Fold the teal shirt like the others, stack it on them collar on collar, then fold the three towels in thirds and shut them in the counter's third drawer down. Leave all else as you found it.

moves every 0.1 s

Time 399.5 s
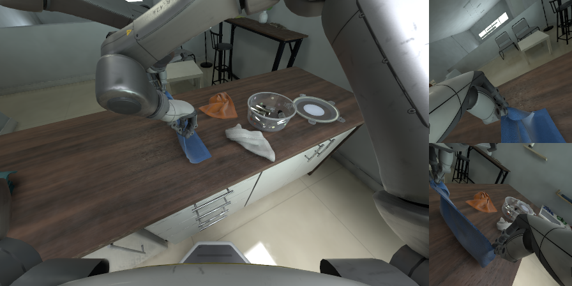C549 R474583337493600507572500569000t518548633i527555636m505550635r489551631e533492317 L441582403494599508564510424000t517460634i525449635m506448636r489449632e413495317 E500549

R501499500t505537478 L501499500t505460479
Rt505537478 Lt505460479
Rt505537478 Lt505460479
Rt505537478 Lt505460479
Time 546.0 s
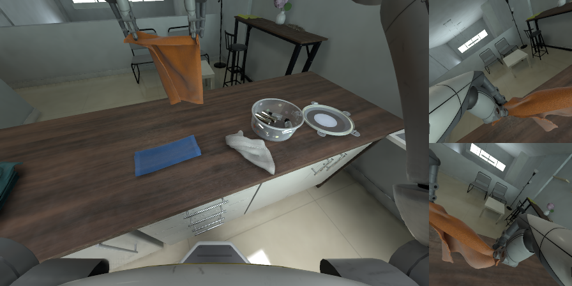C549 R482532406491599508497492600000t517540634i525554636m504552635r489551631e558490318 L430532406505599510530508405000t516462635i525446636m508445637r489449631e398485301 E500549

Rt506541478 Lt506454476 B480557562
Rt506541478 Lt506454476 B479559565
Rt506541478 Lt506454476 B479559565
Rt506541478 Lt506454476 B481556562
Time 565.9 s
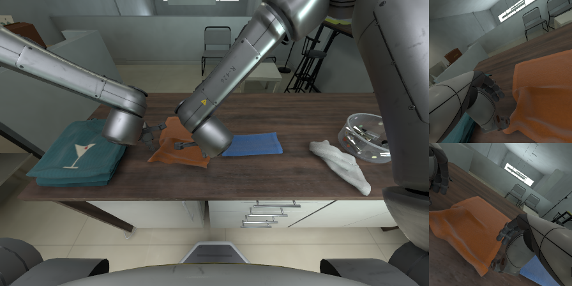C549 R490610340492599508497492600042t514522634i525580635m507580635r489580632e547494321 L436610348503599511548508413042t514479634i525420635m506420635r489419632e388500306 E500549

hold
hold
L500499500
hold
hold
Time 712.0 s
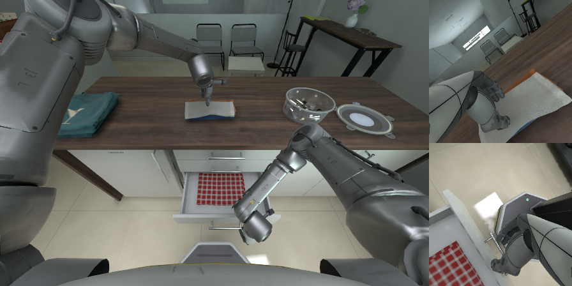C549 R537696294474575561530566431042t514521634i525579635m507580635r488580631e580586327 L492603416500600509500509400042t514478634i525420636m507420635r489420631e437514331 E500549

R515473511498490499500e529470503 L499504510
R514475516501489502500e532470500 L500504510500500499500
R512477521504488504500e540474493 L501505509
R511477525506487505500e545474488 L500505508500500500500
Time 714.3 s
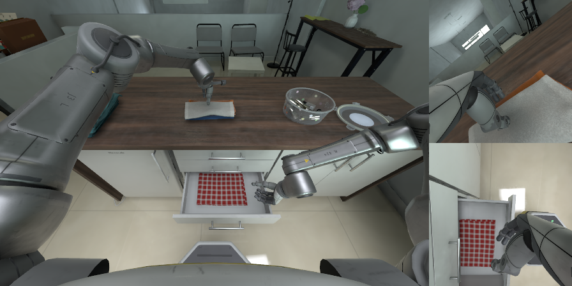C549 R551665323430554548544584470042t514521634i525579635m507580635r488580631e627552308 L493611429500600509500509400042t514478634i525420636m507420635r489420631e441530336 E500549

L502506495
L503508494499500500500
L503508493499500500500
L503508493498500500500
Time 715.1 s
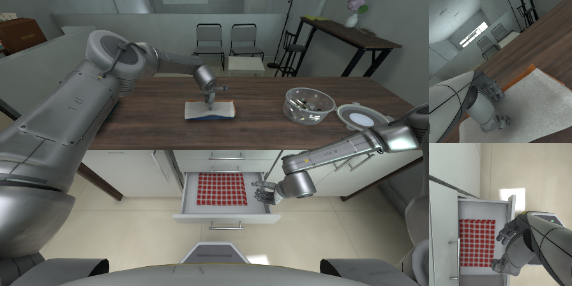C549 R551665323430554548544584470042t514521634i525579635m507580635r488580631e627552308 L495617426499600505500505400042t514478634i525420636m507420635r489420631e443533336 E500549

L499504498
L499505498
L499505498
L499505499
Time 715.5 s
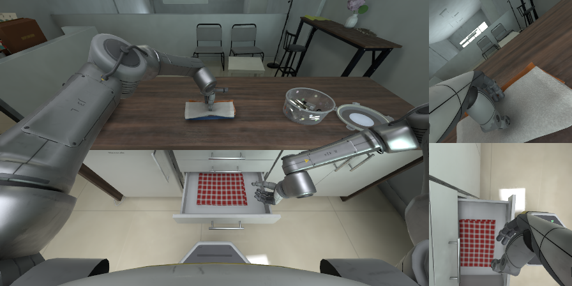C549 R551665323430554548544584470042t514521634i525579635m507580635r488580631e627552308 L495619426499600505500505400042t514478634i525420636m507420635r489420631e444534337 E500549

L499505499
hold
L499502498
hold
hold
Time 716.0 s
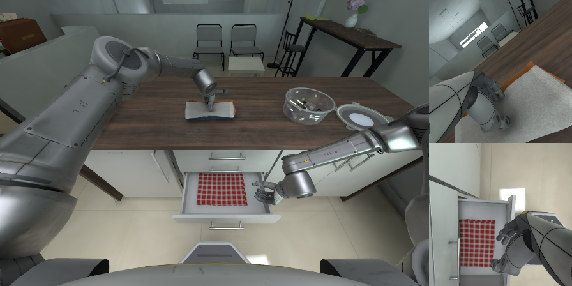C549 R551665324430554548544584470042t514521634i525579635m507580635r488580631e626552308 L495621426499600506500506400042t514478634i525420636m507420635r489420631e444535337 E500549

L499501495i500500499
L499501492
L498501490m500501500
L498501489
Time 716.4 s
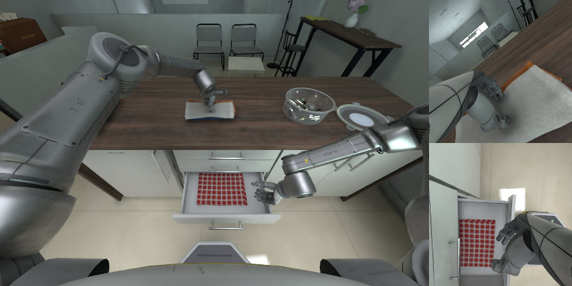C549 R551665323430554548544584470042t514521634i525579635m507580635r488580631e627552308 L495621424500600506500506400041t514476634i525420635m507420635r489419631e443533336 E500549

L499500489t500502500
L499500490t499503500
L499500490t499504501i500501501r500501500
L499501490t499504501
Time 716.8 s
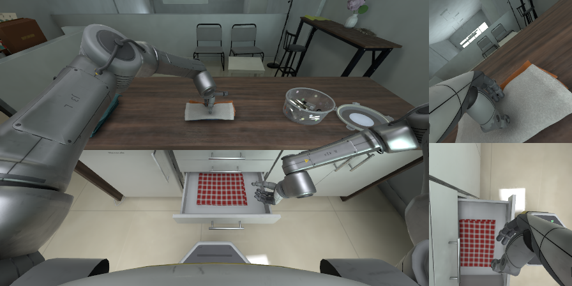C549 R551665323430554548544584470042t514521634i525579635m507580635r488580631e627552308 L495621421500600506500506400040t514476634i525420635m507421635r489419631e442530336 E500549

L499501489t499504501i500502501
L499500490
Lr500499500e502499499
Li500502499
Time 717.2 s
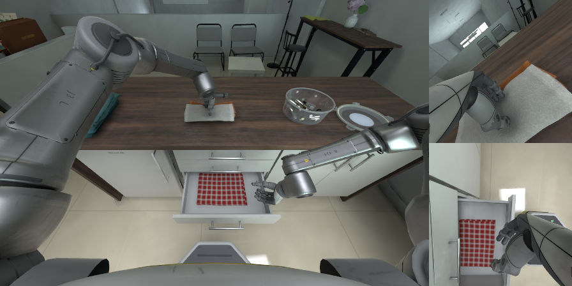C549 R551665323430554548544584470042t514521634i525579635m507580635r488580631e627552308 L495620418500600506500506400042t514478634i525420636m507421635r489420631e442527335 E500549

Lm500500501
hold
hold
L499500500m500499500
L499501504t500502500
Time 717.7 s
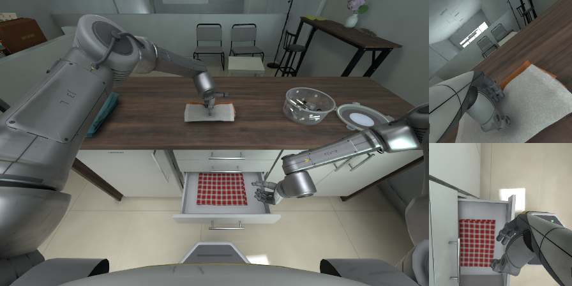C549 R551665323430554548544584470042t514521634i525579635m507580635r488580631e627551308 L495620418500600506500506400041t514479635i525421635m507421636r489419631e443527335 E500549

L499501506
L499501507r500501500
L499500507t500500499i500499500
L499500507t500499499i500498500m499498500
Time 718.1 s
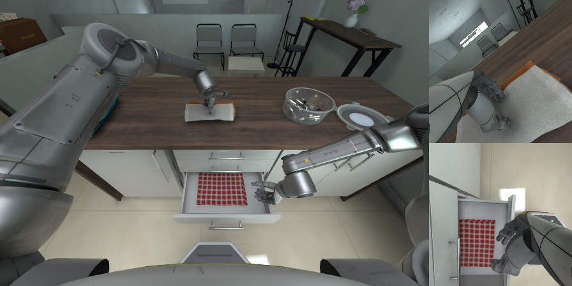C549 R551665324430554548544584470042t514521634i525579635m507580635r488580631e627551308 L495620422499600505500505400043t513481634i525423635m507422635r489420631e443530336 E500549

L499500507t500498499
L499501506i500497501m500497500r500499500
L498501507t500499500i500498501m500499500r500501500
L498500507t500495500i500501500m501501500r500504500
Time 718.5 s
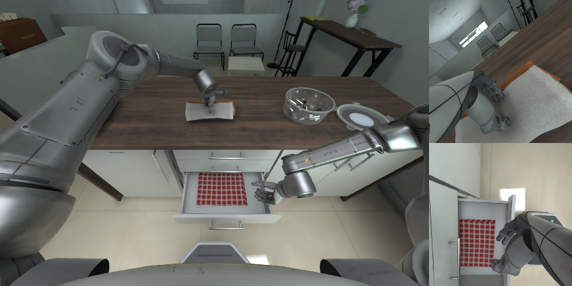C549 R551665324430554548544584470042t514521634i525579635m507580635r488580631e627551308 L495620425499600505500505400043t514480634i524421635m506421635r489420631e444533337 E500549

L498500507t501490499i500504499m500503500r500506500
L499500506t501489499i500505499m500503500
L499501503t500493499i500503500m500502500r500503500
Lt500497500r500503500
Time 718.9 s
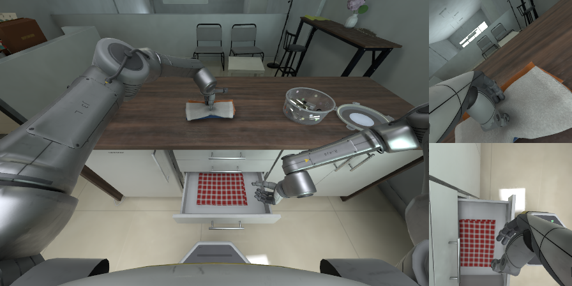C549 R551665324430554548544584470042t514521634i525579635m507580635r488580631e627551308 L495620428499600505500505400031t515473633i524427634m506425634r489426631e445536337 E500549

L499500499t500499500m500501500r500503500
Lt499500500r500503500
hold
L499499499i500499501m500500501
L499492499t500501500
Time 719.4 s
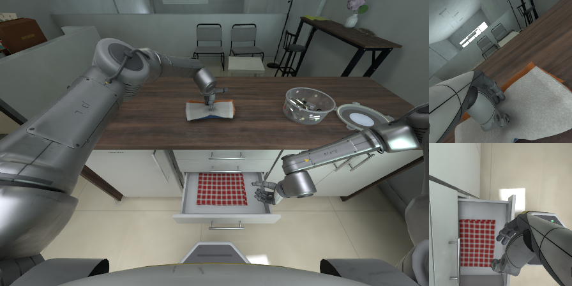C549 R551665324430554548544584470042t514521634i525579635m507580635r488580631e627551308 L495620428499600505500505400031t515474634i524427635m506426635r489430631e445536337 E500549

L499485498r500501500
L500481498t500499500
R499499499 L500480497t500499500r500501500
L499481492t500501501i500497500m500497500r500492500
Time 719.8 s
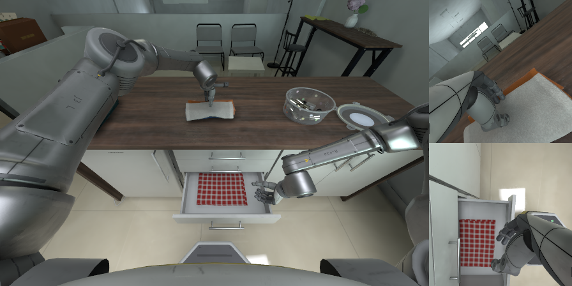C549 R551665323430554548544584470042t514521634i525579635m507580635r488580631e627551308 L495613427500600506500506400032t515474634i524426636m506426635r489430631e443532336 E500549

L499483487t499504501i500494500m500494500r500489500
L499484485t499504500m500495500
L499485484
L499490479
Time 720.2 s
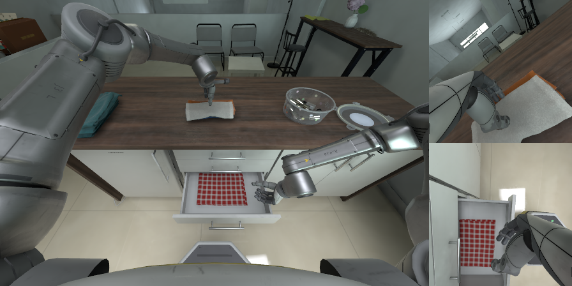C549 R551665323430554548544584470042t514521634i525579635m507580635r488580631e627551308 L495607421500600506500506400042t514478634i524420636m506420635r489420631e441523334 E500549

L499496474
L500498472e498482495
L500499471e500482494
L499499471e500483494
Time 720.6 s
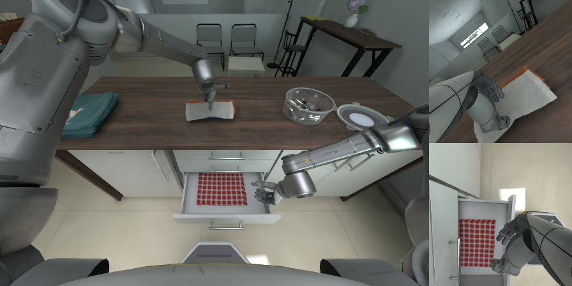C549 R551665324430554548544584470042t514521634i525579635m507580635r488580631e627551308 L495607410500600506500506400042t514478634i524420636m506420635r489420631e439513332 E500549

L499500473499500500500e500487495
L499499483
L499500493
hold
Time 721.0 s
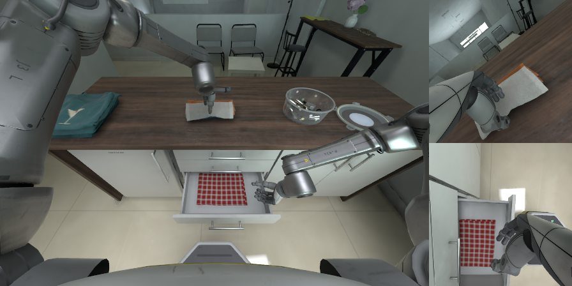C549 R551665324430554548544584470042t514521634i525579635m507580635r488580631e626551308 L496607404500600505500505400042t514478634i524420636m506420635r489420631e439508330 E500549

hold
hold
hold
R500483505502497503500t499497500i500504500m500504500r501504500
R500468512504495506500t499493500i500507500m500507500r501507500
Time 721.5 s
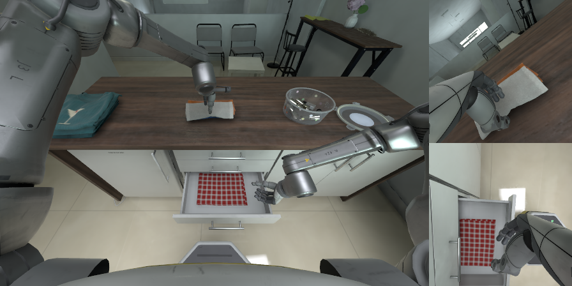C549 R551663324429552547543585471043t514521634i525580635m507580635r488581631e627549307 L496607404500600505500505400042t514478634i524420636m506420635r489420631e439509330 E500549

R501461516505493507500t498490500i500510500m500510500r500510500e508462490
R500461516505493508500t498489500i500511500m500511500r500511500
R500461516505493508500t498489500i500511500m500511500r500511500
R500462516504493508500t498489500i500511500m500511500r500511500
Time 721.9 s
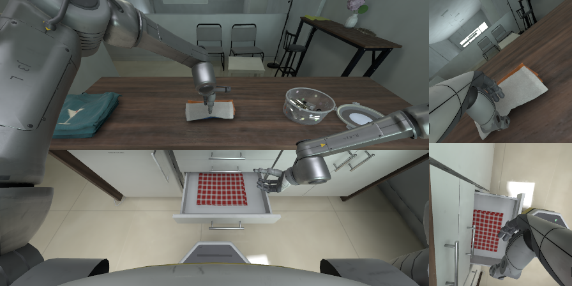C549 R551646331419541543536591481069t512508634i525594635m507594635r489595631e629533303 L495607404500600505500505400042t514478634i524420636m506420635r489420631e439509330 E500549

R498465519504492509500t498489500i500511500m500511500r500510500
R497467523504490509500t498489500i500511500m500511500r500510500
R497469524504489509500r500508500e468463515
R497471523504490509500e481475506
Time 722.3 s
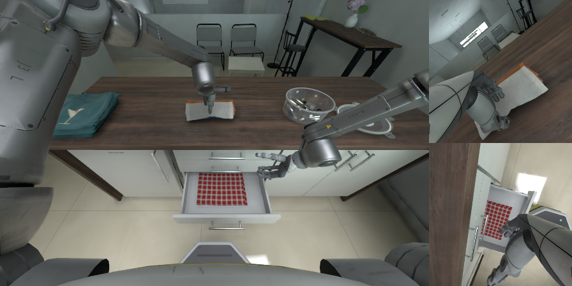C549 R550631340410527533526596490097t509494634i525608635m507607636r489607632e618514308 L496607404500600505500505400042t514478634i524420636m506420635r489420631e439509330 E500549

R498481513502494506500i500501500e491489502
hold
hold
hold
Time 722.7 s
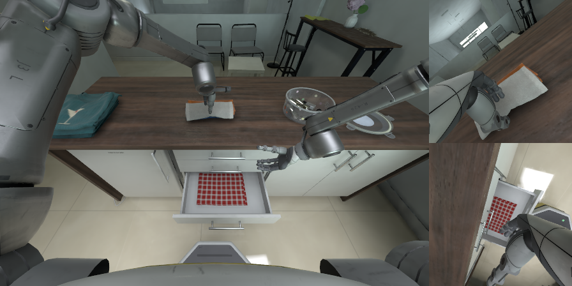C549 R550626344407522529521598493098t509494634i525609635m507608635r489609632e616511308 L496607404500600505500505400042t514478634i524420636m506420635r489420631e439509330 E500549

hold
hold
L498504501506500500500t499503500i500497500m500497500r500497500
L498509504512500500500e512504502
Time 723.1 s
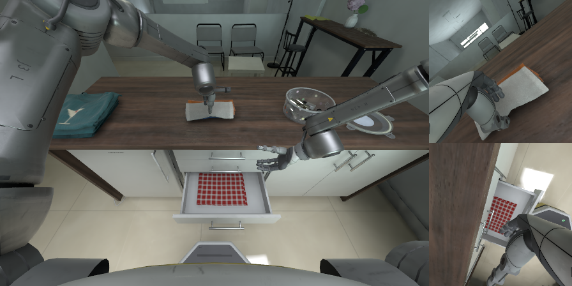C549 R550627344407522529521598493098t509494634i525609635m507608635r489609632e617511308 L495607405500600508500508400043t514479634i524420636m506420635r489419631e440508329 E500549

L499511506514500500500m500497500e510510504
L498512507515499500500r500499500e510513505
L498513506515500500500
L498512506515500500500
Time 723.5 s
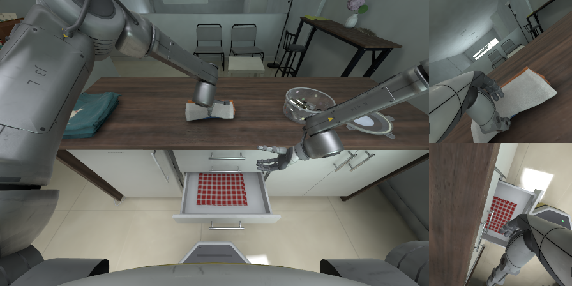C549 R550627344407522529521598493098t509494634i525609635m507608635r489609632e616511308 L495613409500596528500528404048t513481634i524417636m506417635r489417631e444512331 E500549

L498512506515500500500
L499512505514500500500
L499512504509500500500
L499512502
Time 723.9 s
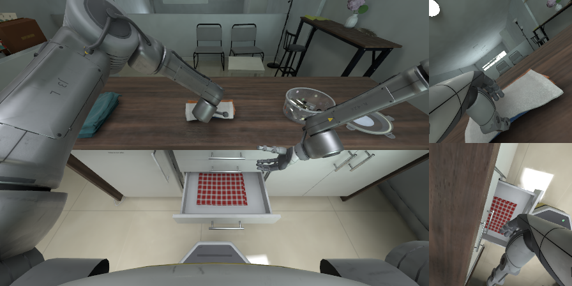C549 R550627344407522529521598493098t509494634i525609635m507608635r489609632e616511308 L495618412500589545500545411048t513481634i524417636m506417635r489417631e446519333 E500549

L499512500
L499511500
L499511500
L499511500
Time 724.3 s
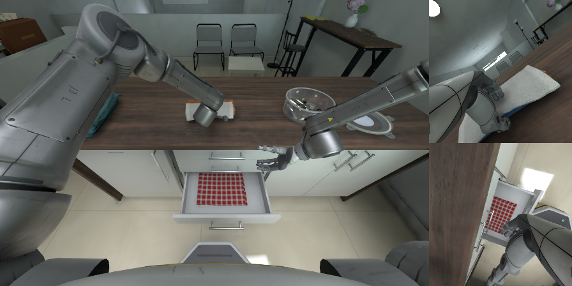C549 R550627344407522529521598493098t509494634i525609635m507608635r489609632e616511308 L495623413500589545500545411048t513481634i524417636m506417635r489417631e447524334 E500549

L499507499
L499502499
Li501499500
hold
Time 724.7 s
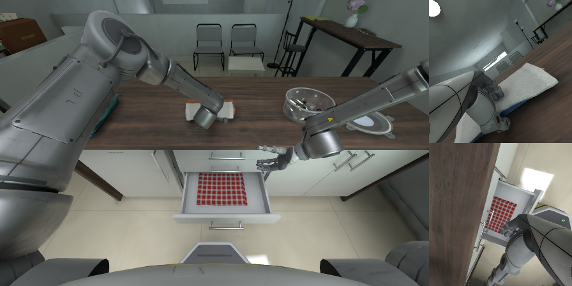C549 R550627344407522529521598493098t509494634i525609635m507608635r489609632e616511308 L495625413500589546500546411048t513481634i525417636m506417635r489417631e448525335 E500549

L499500499501500500500t500498500i500502500m500501500r500502500
L499501500504500500500t501495500i500506500m500505500r500505500
L499502501507500500500t501492500i500509500m500508500r500508500
L499502501510500500500t501496500i500505500m500506500r500505500
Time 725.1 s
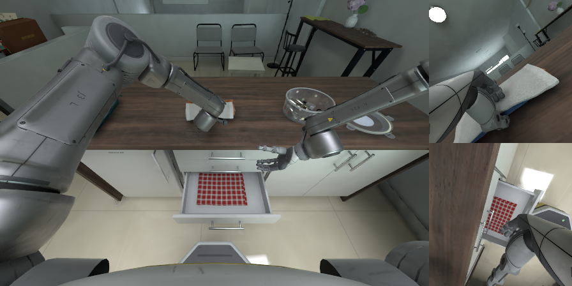C549 R550627344407522529521598493098t509494634i525609635m507608635r489609632e616511308 L495625414500585552500552415037t514476634i525422636m506422635r489422631e448527335 E500549

L499501501510500500500t501497500i500506500m500505500r500505500
L499502501510500500500t500497500i500505500m500505500r500504500
L499502501510500500500r500504500
L499503501511500499500t500501500m501500500r500503500e511516501
